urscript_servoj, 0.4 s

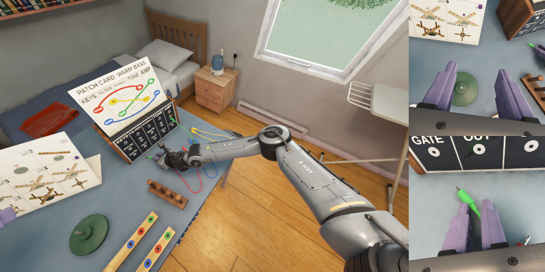R joints 71 25 -103 84 -8 -29 -89, 651 9 19, 69 44 -57, 54 -84 0, 16. L joints 137 77 -103 133 -81 0 -39, 459 328 355, 64 -8 -77, -12 -99 0, 50. Torso joints 684. Base. Camera 224 -36 688, 51 -29 -81, -49 -87 0
servoj([1.2339, 0.4410, -1.8023, 1.4634, -0.1419, -0.5050, -1.5548]) # right
rq_move(211) # right
servoj([2.3954, 1.3357, -1.8012, 2.3213, -1.4089, -0.0027, -0.6805]) # left
rq_move(119) # left
set_torso([0.684])
set_base([0.000, 0.000, 0.0000])

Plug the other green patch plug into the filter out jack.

servoj([1.2860, 0.4684, -1.7974, 1.4596, -0.1926, -0.3510, -1.6001]) # right
rq_move(146) # right
set_base([0.000, 0.000, 0.0002])
